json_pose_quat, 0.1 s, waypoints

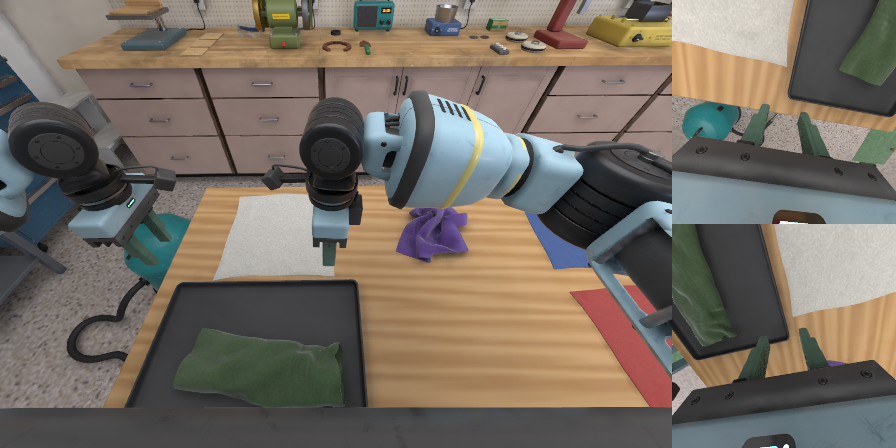R 437 11 991, -1 4 -100, 100 -1 -1, 42. L 441 317 986, -1 -5 -100, -100 2 1, 41. Base. Head 0 49. Camera 168 0 1357, 66 0 -75, 0 -100 0
{"right": {"position": [0.437, 0.011, 0.991], "rotation": [0.017, -0.710, -0.704, -0.013], "gripper": 0.042}, "left": {"position": [0.441, 0.317, 0.986], "rotation": [0.021, 0.701, -0.712, 0.016], "gripper": 0.041}, "base": [0.000, 0.000, 0.000], "head": [-0.001, 0.849]}

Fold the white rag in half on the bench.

{"right": {"position": [0.457, 0.011, 0.981], "rotation": [0.021, -0.710, -0.704, -0.015]}, "left": {"position": [0.461, 0.297, 0.986], "rotation": [0.024, 0.701, -0.712, 0.019]}}
